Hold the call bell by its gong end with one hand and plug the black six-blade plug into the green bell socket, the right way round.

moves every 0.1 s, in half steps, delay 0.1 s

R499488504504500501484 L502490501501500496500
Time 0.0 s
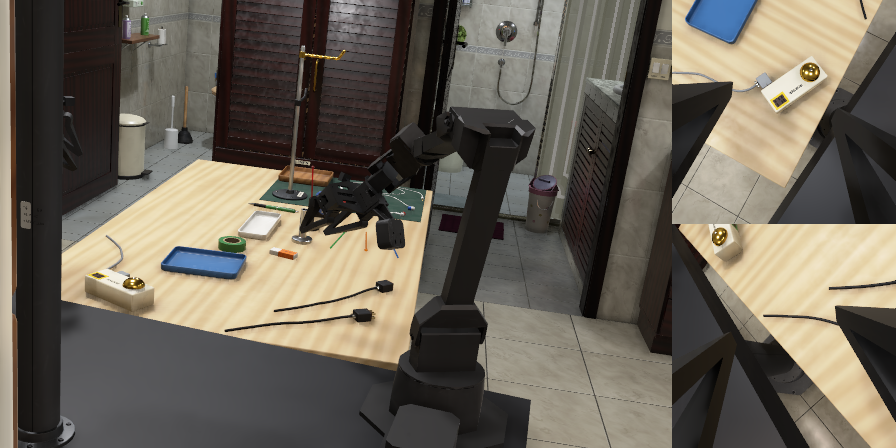C517 R502617604437573525561528574066 L394600621557580519515513402066

R506494513503496497500 L510494502501502498500
R516500525504490491500 L519502501501504498500
R529512541505480481500 L536514501502508501500
R539522554507470471500 L550520498501512503500
R544530558507456460500 L563528497500518504500
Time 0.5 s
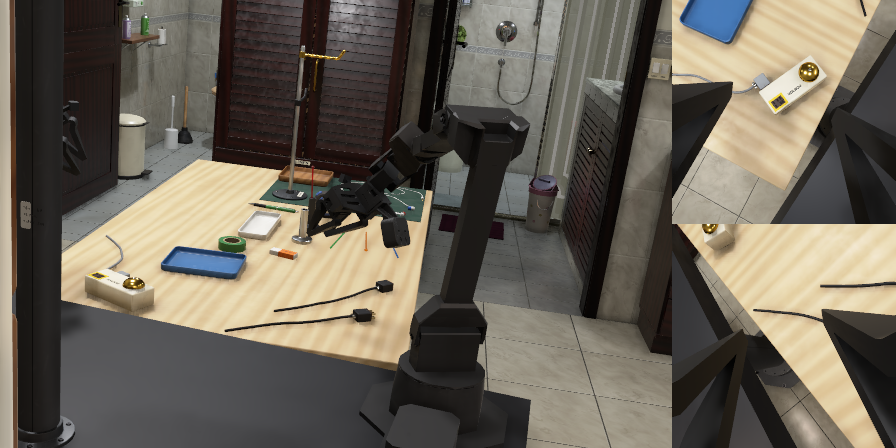C517 R504619607440577521558523578050 L397603621556581517513512402066

R544536558508448452500 L570536497502524507500
R544538553508442445500 L572544498501528509500
R541538548509440443500 L570552497499532513500
R535536543510438442500 L568556496498538516500
R531532542510438442500 L564560495497542518500
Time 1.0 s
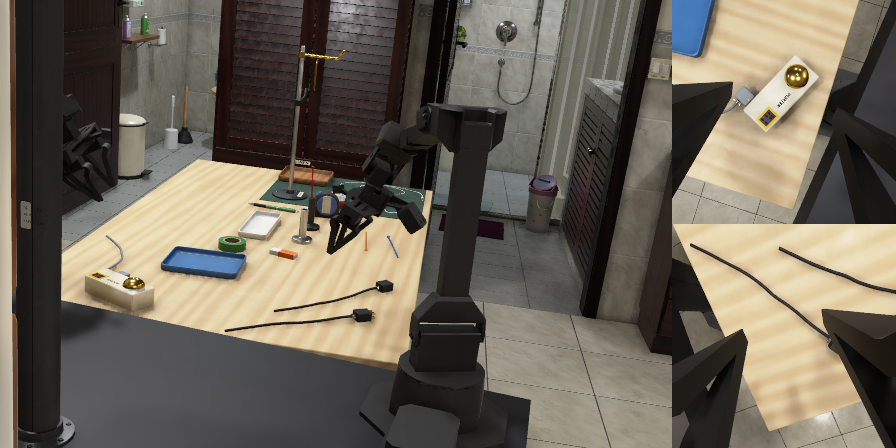C517 R513628617465594507529504596050 L409614620550586507493512401066

R530530539510438442500 L560564495497544520500
R529530537510438442500 L555566496497546520500
R526534534512438442500 L549566495497544520500
R522538532512438442500 L541568494497544520500
R517540528509444448500 L534562494498536516500
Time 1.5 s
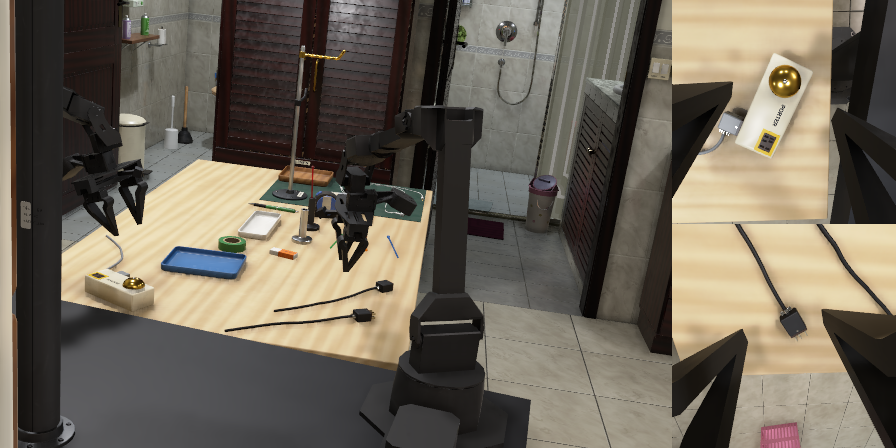C517 R520638623503600505484496599050 L419630619535593490460505408066

R512540524508454456500 L527552496498526510500
R511536517508466469500 L519538496500514504500
R508532512505480481500 L511528500
R504524506 L508516501501502498500
L504508500501502498500
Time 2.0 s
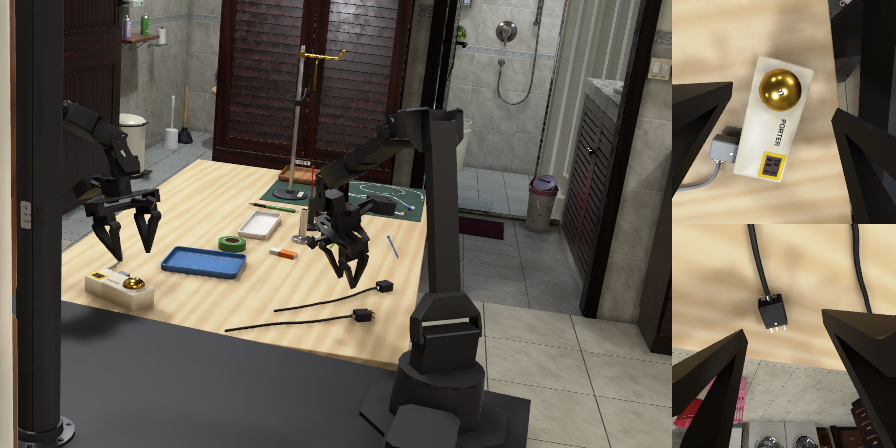C517 R522646626526596512458500591050 L422641619526595485447501415066

L503502499
hold
hold
R506502502 L502504501
R514510503499502502500 L502516501
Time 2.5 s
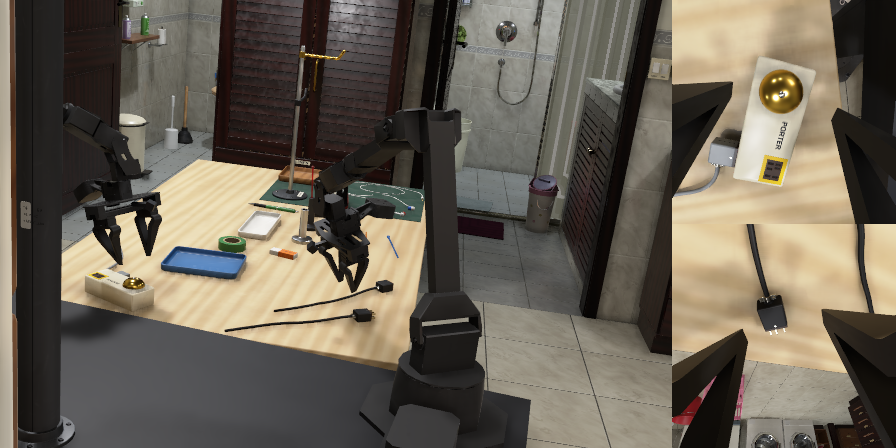C517 R522648626527596512458500591050 L422642619525596484446500416066

R524520505497506503500 L503532503500500500500
R533530509494512504500 L503548503497498501500
R537538510494512504500 L505560504
R536546507497510503500 L506564502
R529546507 L506558500501498498500
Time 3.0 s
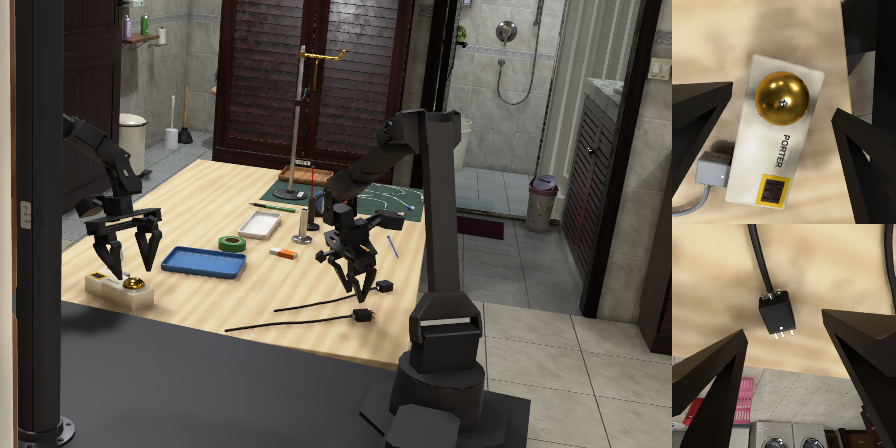C517 R527654626526596507463503593050 L422651619524596483446499416066

R520540503 L507546498
R513530505 L508534497
R509520505 L506524496
R506512507 L505516498
hold
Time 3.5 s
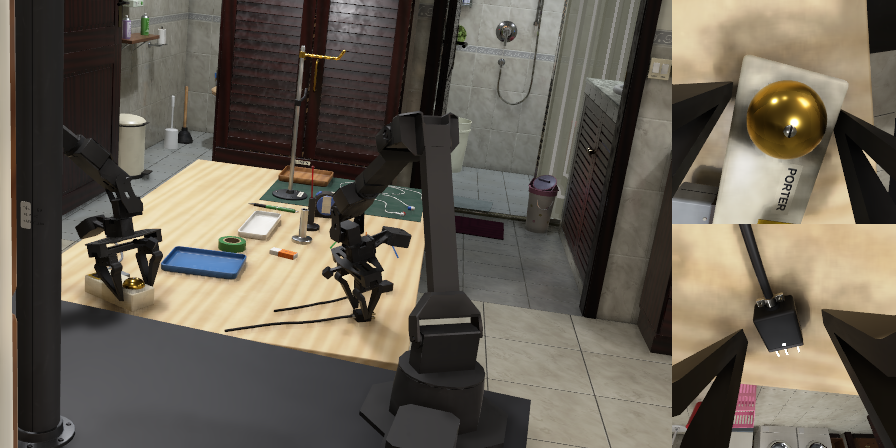C517 R531661627525596506464503593050 L422660619524596484447499415066

hold
hold
R503496503502502501460 L503496499501500498460
R503496503502502501460 L503496499501500498460
R503496503502502501471 L504496500501500498460
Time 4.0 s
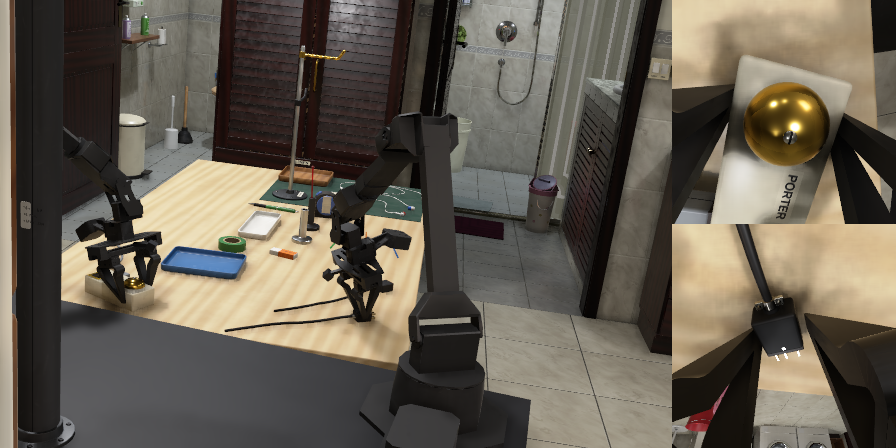C517 R531662627526596506464503593024 L422661619524596484447499415055

L504496500501500498490
L504496500501500498490
L504496500501500498490
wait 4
R497464507504500501500 L506478500502500494500
R489432511507500505500 L509460499504500491500
R474396511504502519500 L511442498506502485500
R457368516502504533500 L516422498509504478500
R444360511493508551500 L523410496509508471500
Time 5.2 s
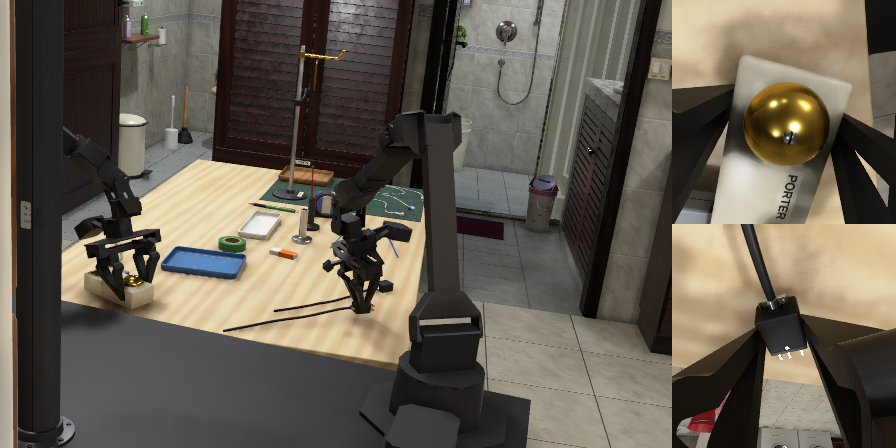C517 R529656626522598504464504593024 L422659618526595484446501416055

R440364505489512562500 L529404496507512464500
R436370499486514570500 L535402492506516462500
R432374497485516571500 L540402492507516460500
R431380495483514573500 L543404489508516458500
R434386494483514573500 L546406486510518459500
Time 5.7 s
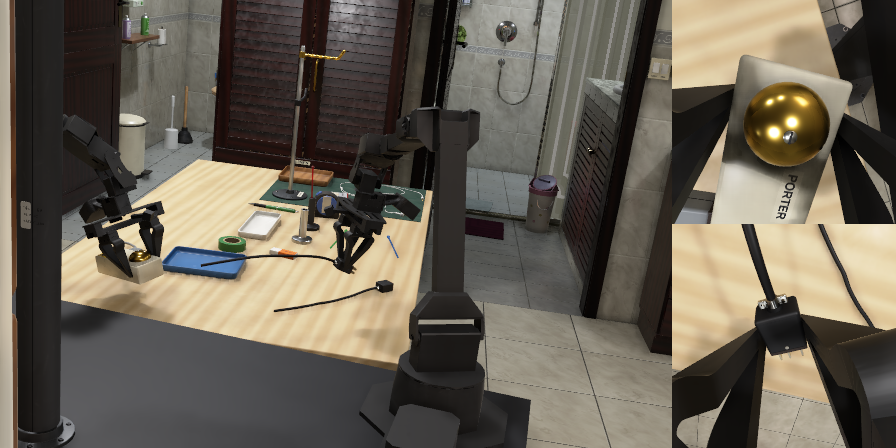C517 R517636625481598489470505595024 L427645616543589484439515422055

R438390493483514573500 L550406483510520457500
R440394494481514572500 L555406480512520458500
R443398493479514571500 L558402477513520456500
R441406492479512571500 L562398479515520455500
R443414493477514570500 L564394480515520455500
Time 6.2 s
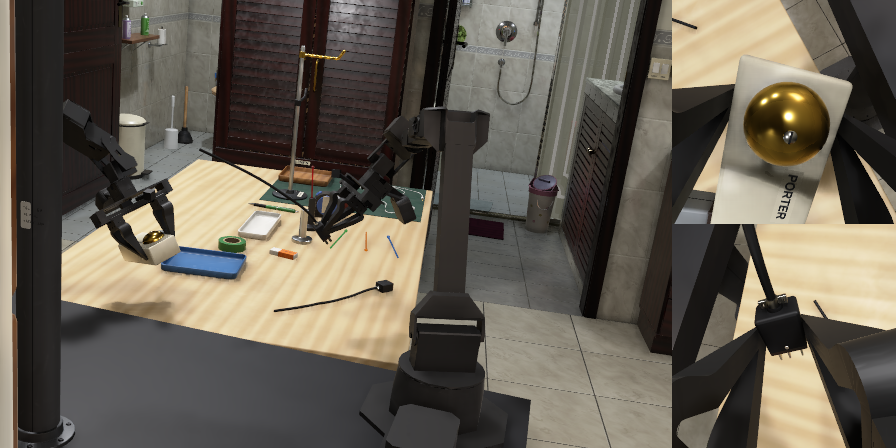C517 R505619622437574477477510597024 L436633612560578481434535433055

R443420491475514570500 L564396480515518455500
R446422490473514571500 L562404479514516458500
R448422491474514572500 L563410477515516461500
R447422492474514572500 L563416475514516463500
R447422492475514570500 L564422473514516465500
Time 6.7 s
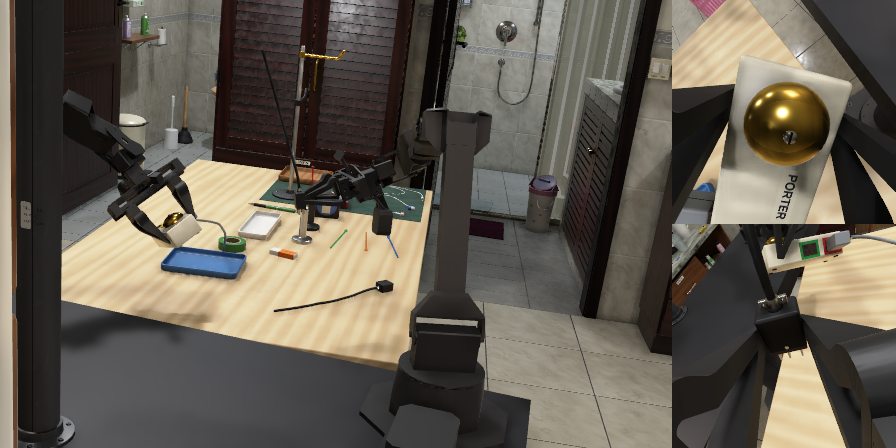C517 R494605620409532475480518596024 L446622608574564479436555447055

R447426492475514570500 L564428473512514468500
R448430491475514570500 L564432473512512470500
R450436489475516570500 L565432471511512472500
R454442491476516568500 L563432471511512472500
R462452494479514560500 L555438474509510478500
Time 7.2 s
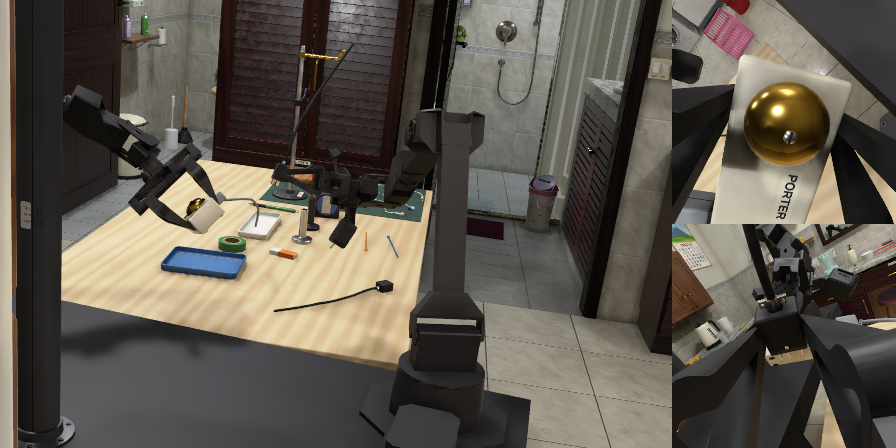C517 R484593618403483484480526594024 L457612602581553475442570458055

R467466496483512549500 L544442481507508481500
R471478497490508532500 L535450486
R474486496 L529454492505504487500
R480490497
R488492498500502504500
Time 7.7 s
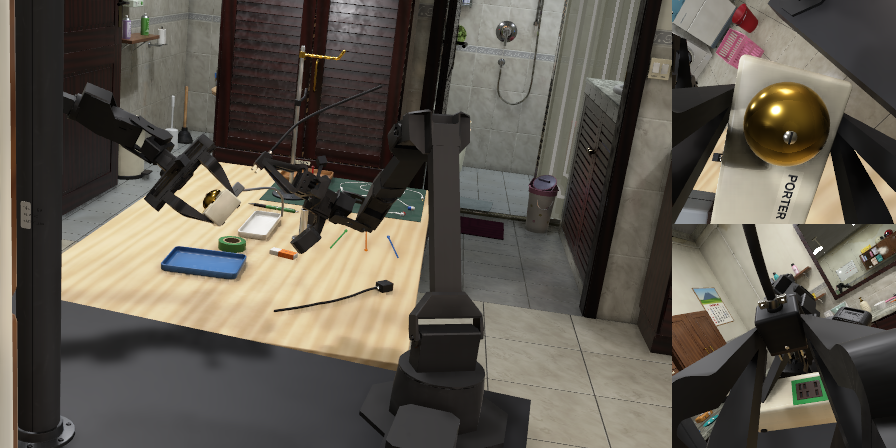C517 R477588617410458492478530593024 L464607599584548473445575462055

hold
R500494500
hold
hold
hold
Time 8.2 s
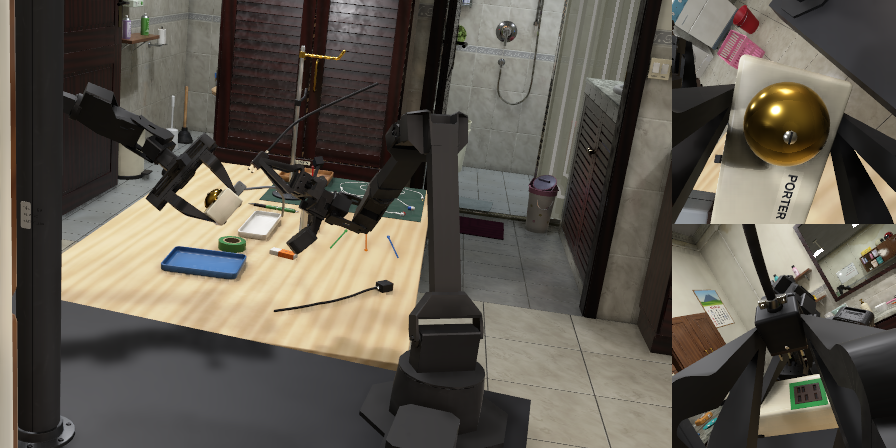C517 R476588617410457493478531593024 L464607599584548473445575462055

hold
hold
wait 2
R497500497500500500500
R491508495501498498500
R487518490500498496500
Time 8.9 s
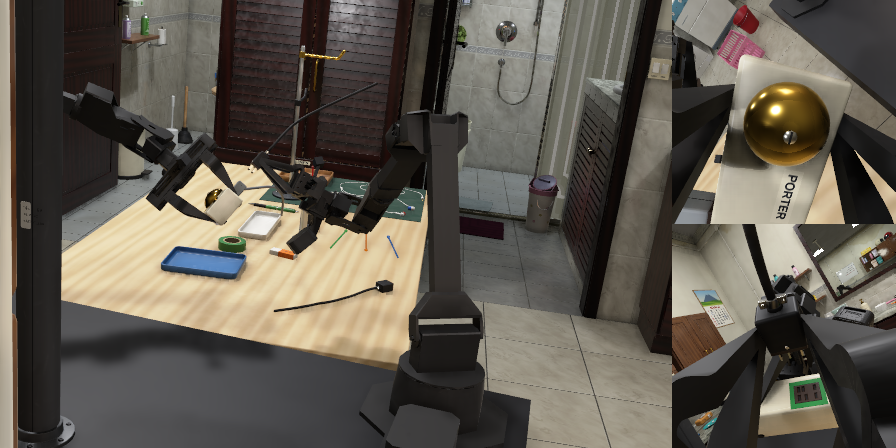C517 R476589617410457493478531593024 L464607599584547473445575462055

R482526486500498494500
R480528486500498494500
R480526486
R481520488
R484514492
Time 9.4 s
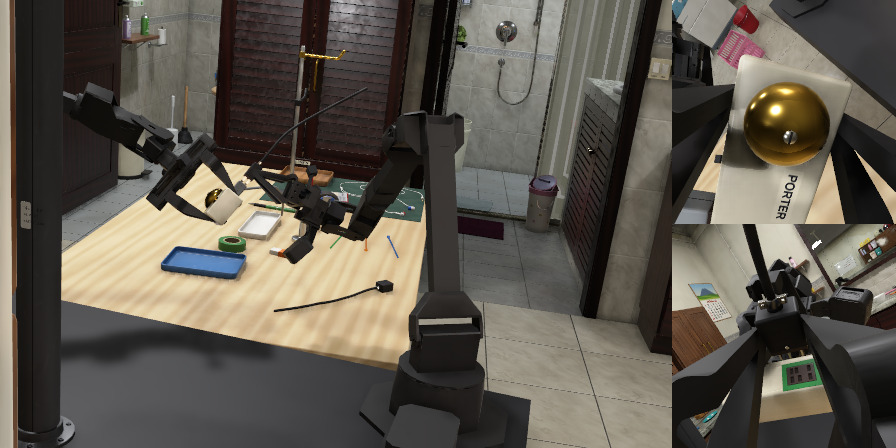C517 R474594615408461492478532592024 L465607599584547473445575462055

R489510496500502500500
R493504497
R496500499
hold
hold
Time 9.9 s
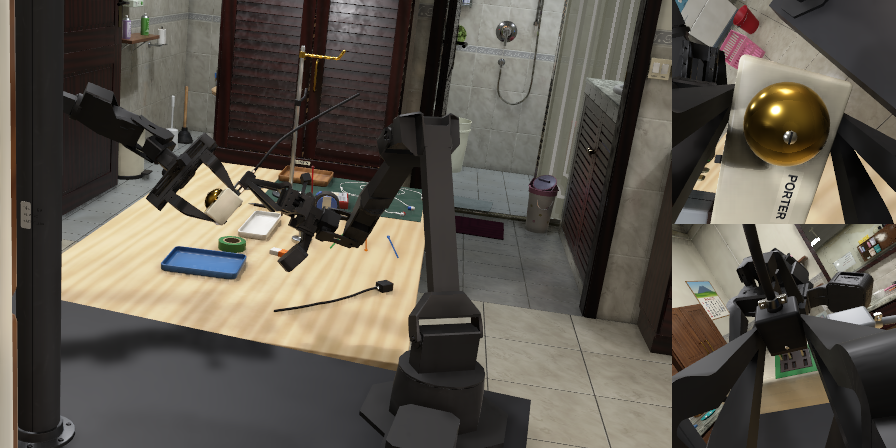C517 R471597614408461492479532592024 L465607599584547473445575462055

hold
R496496499
R494500498
R493502497 L507472498
R491504495
R491504496
R491504496
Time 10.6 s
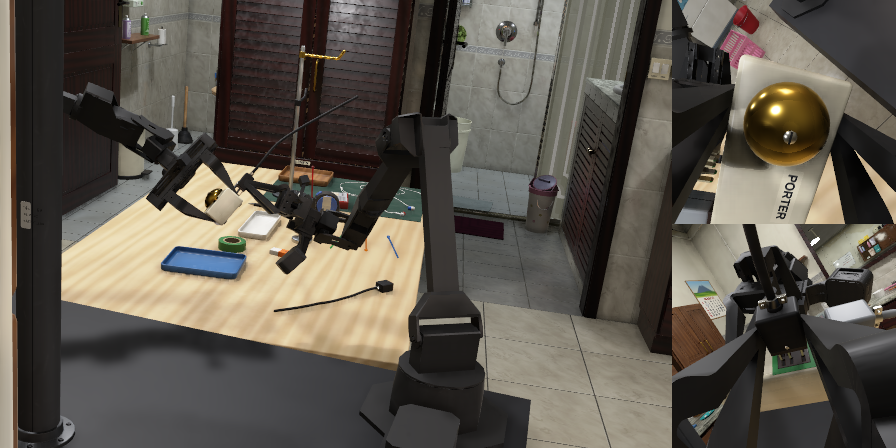C517 R471598613408461492479532592024 L465607599584547473445575462055

R493502497
R494502498502502501500
hold
hold
hold
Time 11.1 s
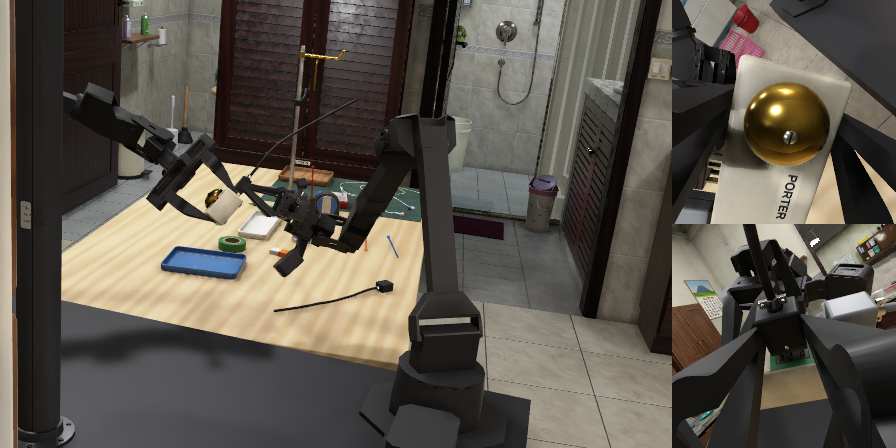C517 R470599613408461493479532592024 L465607599584548473445575462055

R493500495500500500500 L507468498
R485502488500496500500 L505462508505500491500
R476506480499492497500 L504454519507498488500
R467510468500488496500 L503448525510496487500
R458514458500486496500 L504442534513496484500
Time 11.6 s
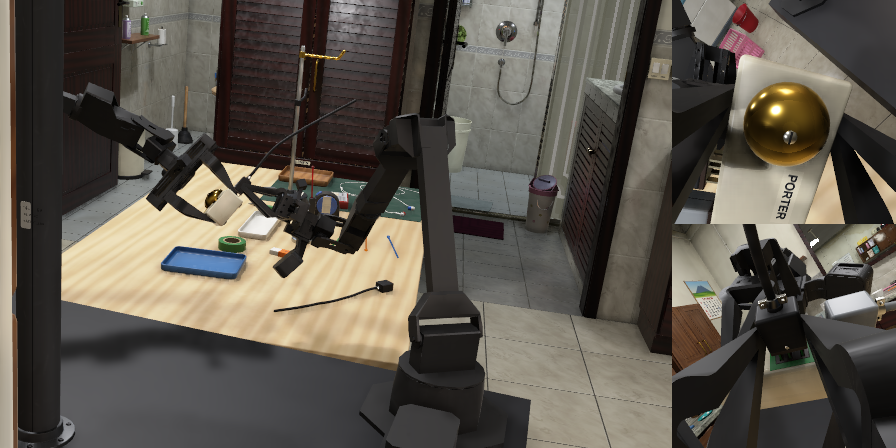C517 R470600613408461493479532592024 L464607599584548473445574462055

R449520450498482493500 L506436541515496482500
R441526441498480493500 L505432547516494481500
R434530434497478492500 L506426552519494479500
R428534427497476490500 L507422559
R424538419497472490500 L508418563519492478500
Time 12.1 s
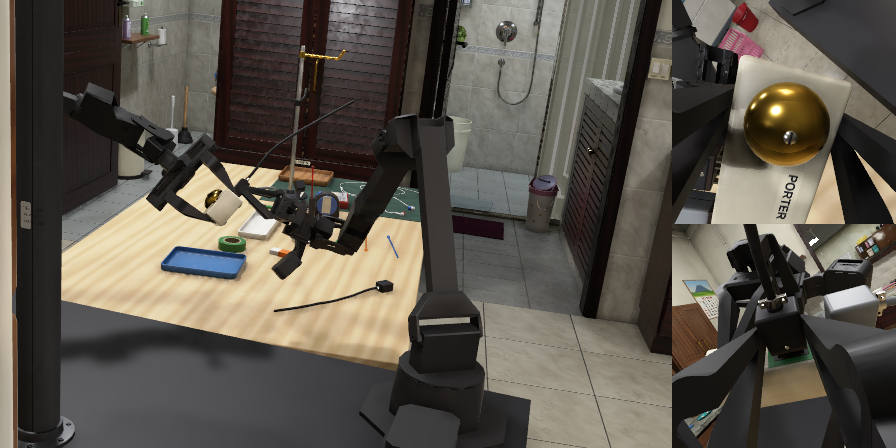C517 R469600613408461493480532592024 L464607599583548473445574462055

R420538413496470488500 L509412566520492476500
R421536411 L508412568523492474500
hold
hold
R426530415497472490500 L510412564521492474500
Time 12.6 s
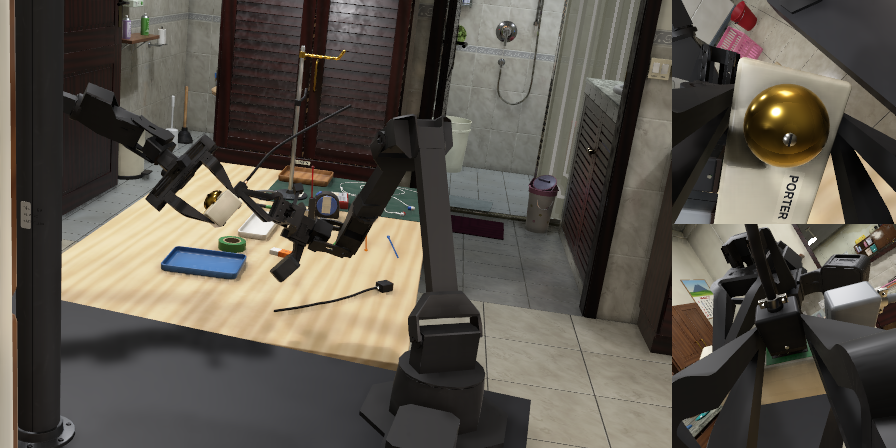C517 R468602613408462494480533592024 L464608599583549473444574462056

R441520432498476493500 L510424551517494479500
R459508452501484498500 L510438534512496481500
R477494470502490501500 L510452519508498486500
R493480484505496504500 L507462505504500489500
R506472496507500505500 L506470496504502491500
R514468501508502507500 L504476491503504493500
R516466504
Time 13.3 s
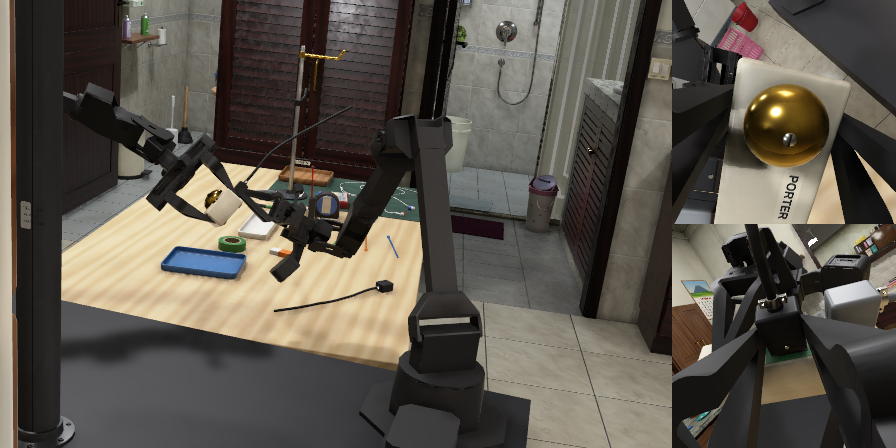C517 R468602613408461494480533592024 L464607599583548473445574462055

R516468504
R509472499507502505500 L504474495
R502474494506500502500 L503470499503502493500
L504470501
L504470501503500493500
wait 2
R482494476503492499500 L505458519506498490500
R462510455500486496500 L505446536512496485500
R444522435498480493500 L507434554515494482500
R426532415495472490500 L509420570521490478500
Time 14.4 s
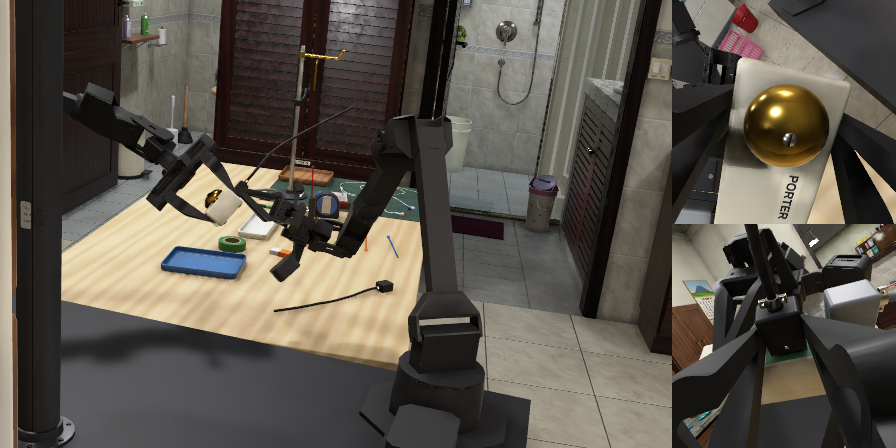C517 R469601613408461494480533592024 L464607599583548473445575463055

R412540400497466486500 L511410583525488475500
R402546387495462485500 L513400595526486471500
R401544384495460485500 L513396595
R400544382
hold
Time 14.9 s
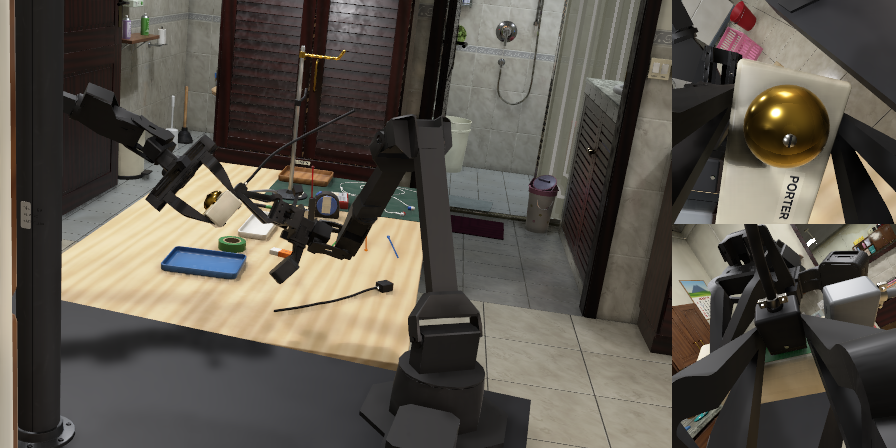C517 R468602613408462495481533592024 L464608599583549473444575464056

R500484500504500501500 L502478501501500496500
hold
hold
R503482499 L502476501500500494500
hold
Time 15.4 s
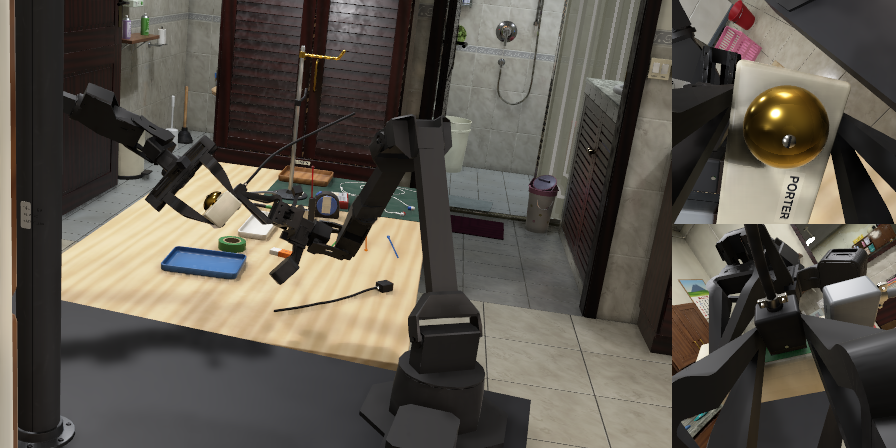C517 R468603613407462495481533592024 L464608599582550473443574464056

hold
hold
hold
hold
R504482500505502504510
hold
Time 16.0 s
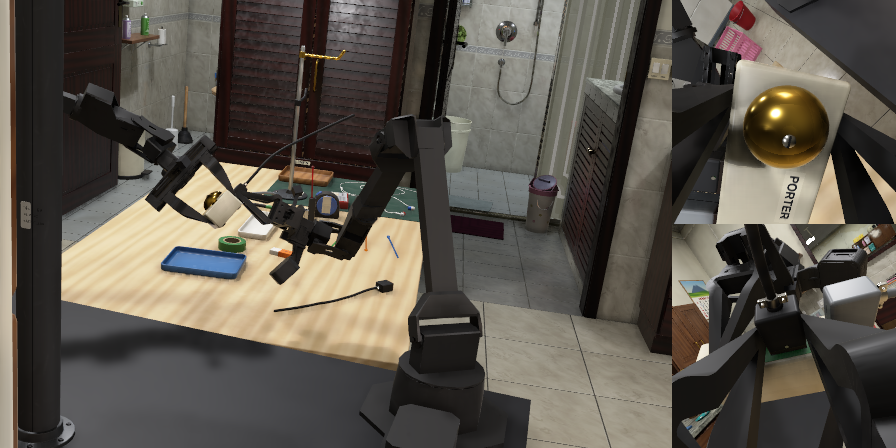C517 R468603613407462495481534592024 L464608599583550473444574464056

hold
hold
R519486501
R538490502 L499474502
R562500505503502503500 L488466504502498494500
R581506508501506503500 L472458506500496496500
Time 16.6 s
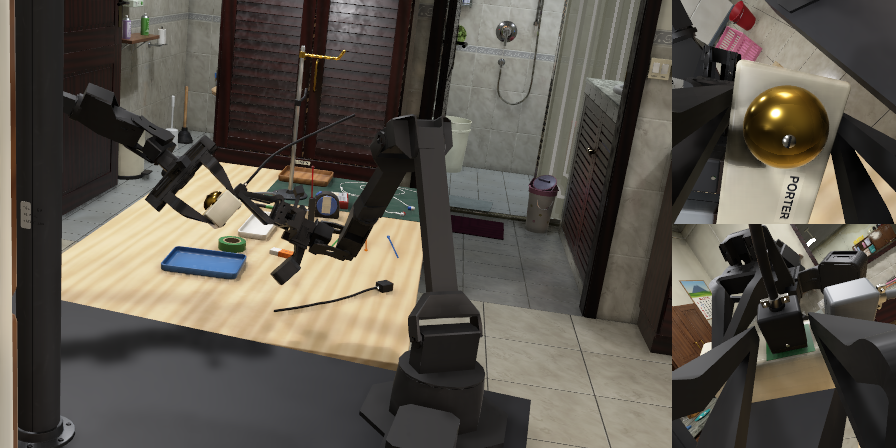C517 R470603613408462495481533592034 L464608599583550473444574463056

R593508508493516502500 L451468515494490504500
R595506509484526498500 L433478528491484512500
R581500506480530497500 L420508540488476525500
R562490505482530497500 L410534549486472537500
R542490503486524499500 L410554551485468544500
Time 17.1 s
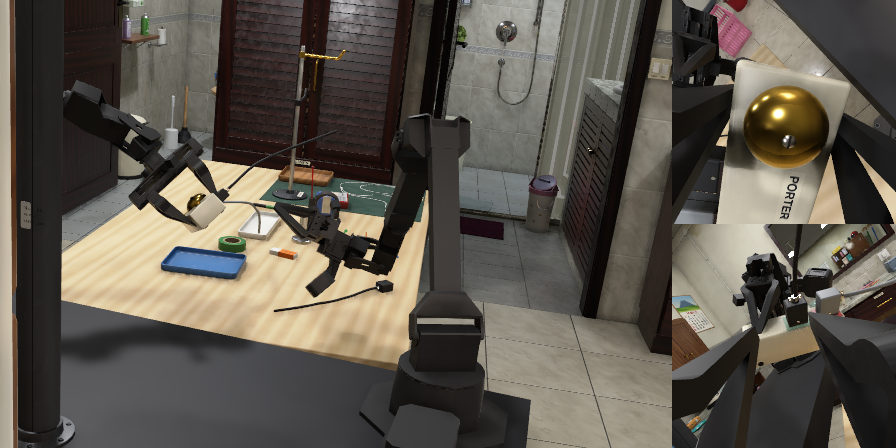C517 R486608615407463509492542591034 L455612602579557476439564453056

R529490503490518498500 L410566551486468546500
L412578550488466547500
L415588548490466548500
R506482500502504501500 L419596548492466548500
L424606546493470551500
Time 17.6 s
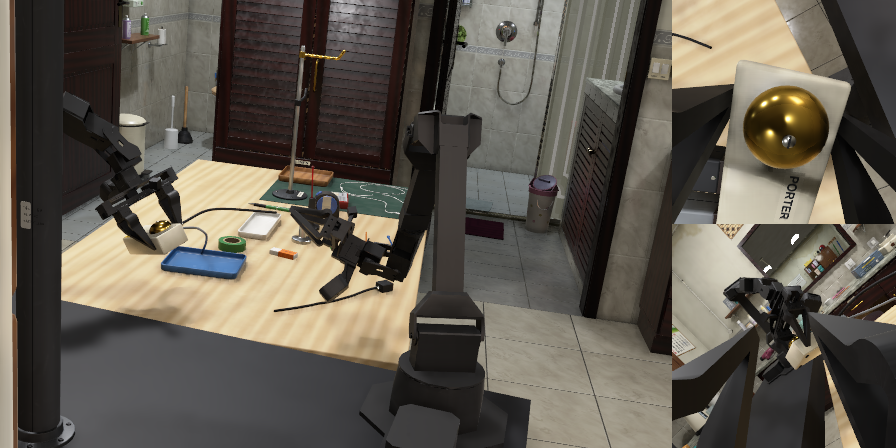C517 R492609616408467522503550587034 L437630611559579484437532429056

L435604539495474547500
L450594534496480539500
L470576527497486529500
L488558521497492518500
L501536515498496510500
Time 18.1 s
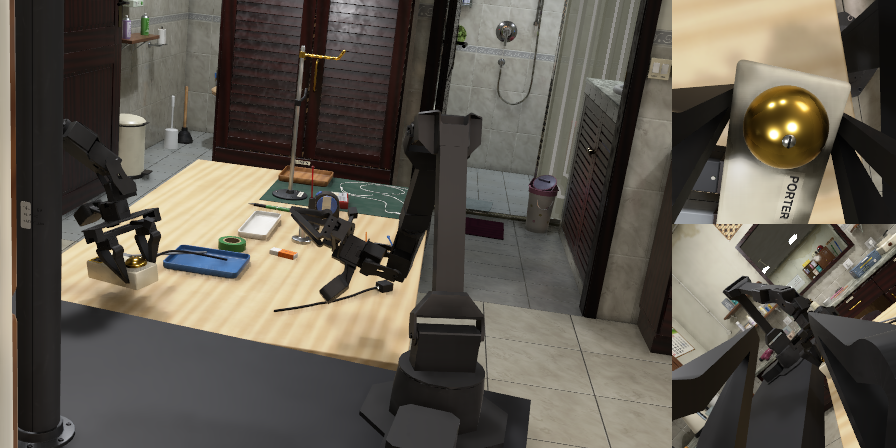C517 R492609616408467523504551586034 L424652618533594487446508416056

L510520513499498504500
L513510510499500502500
L514504508
hold
hold
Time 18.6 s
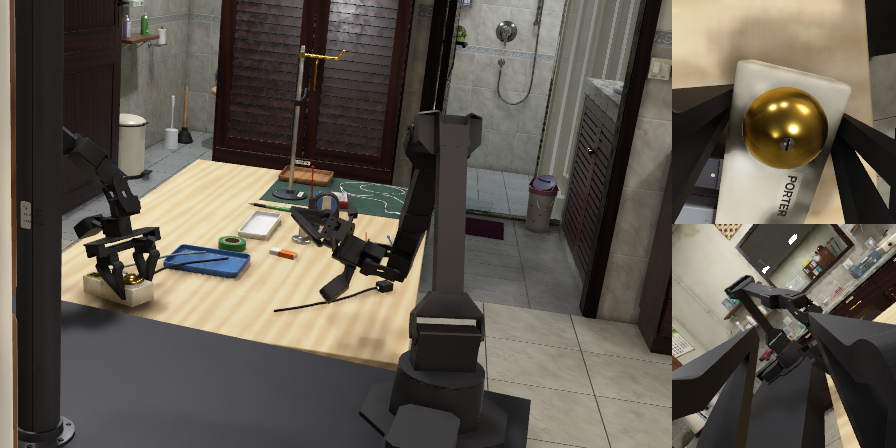C517 R492609616408467523504551586034 L422659619526595485447501415056

hold
hold
L512484509504500495510
L512480509
L512478507
L512478507503500493500
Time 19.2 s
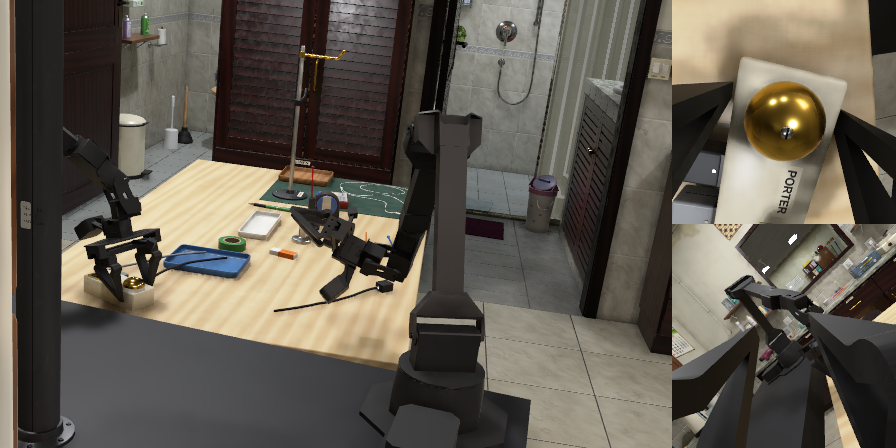C517 R492609616408467523504551586034 L422660619526596485447501415065

L513478505503500493500
hold
hold
L512456509505500491500
L510432513507500488500
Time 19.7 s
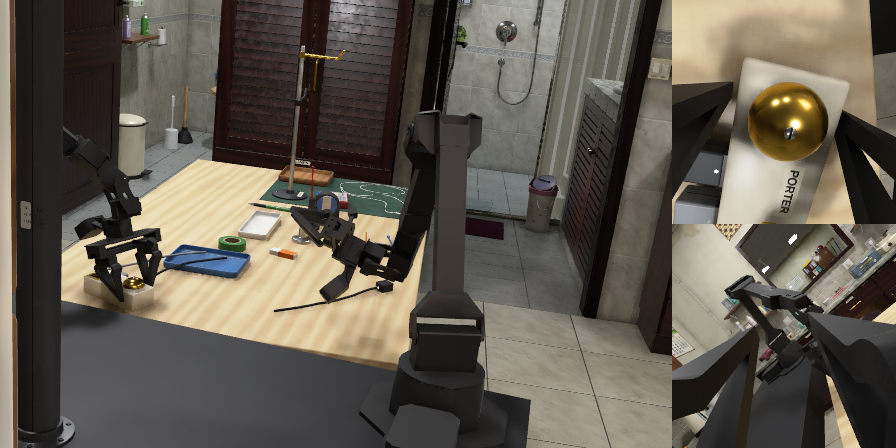C517 R492609616408467523504551586034 L423660619526596486447502415065

L506408513
L498398512
L486388509
L477380508503500493500
L464384503502500494500
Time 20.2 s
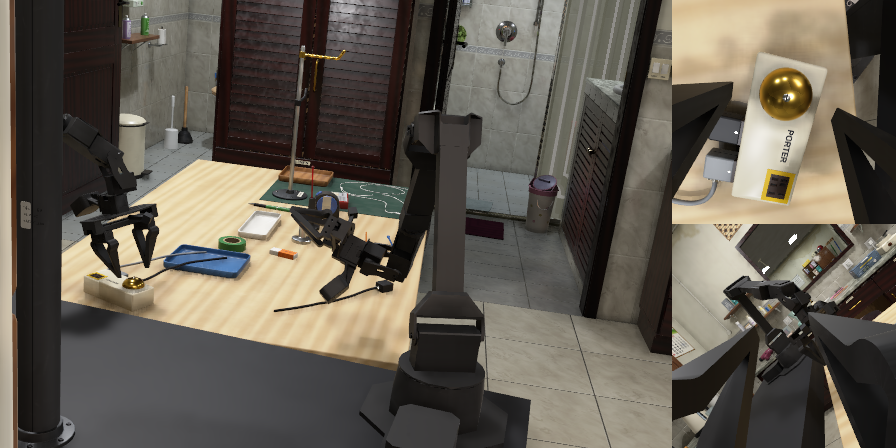C517 R492609616408467523504551586034 L420646619528595487447504415065

L456398498501500496500
L457418494
L461438491
L474458494
hold
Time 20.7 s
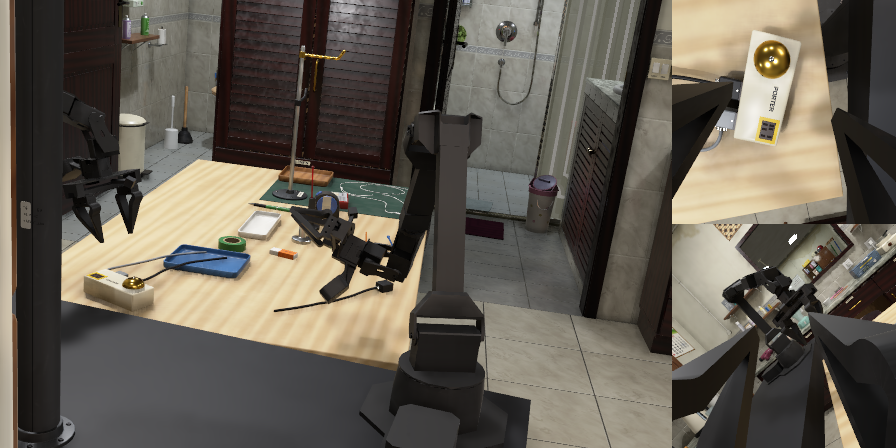C517 R492609616408467523504551586034 L412632618528595486447504416065

L496480500501500496500
hold
hold
hold
hold
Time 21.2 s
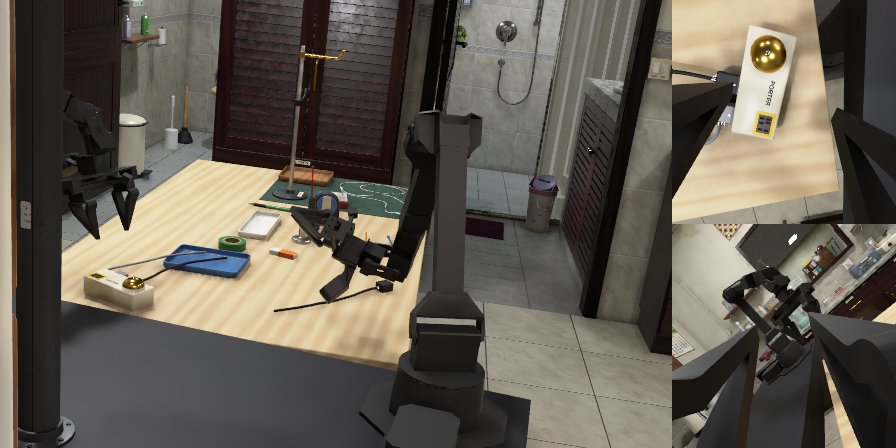C517 R492609616408467523504551586034 L411631618528595486447503416065

hold
hold
hold
hold
hold
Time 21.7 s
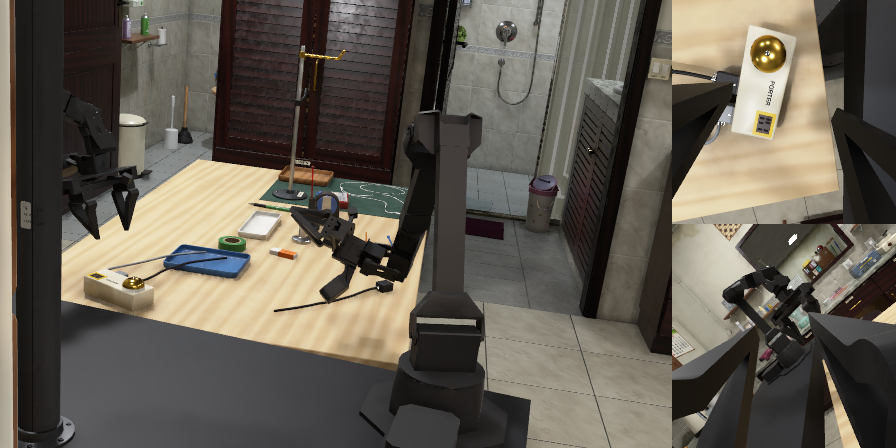C517 R492609616408467523504551586034 L411631618528595486447503416065

done
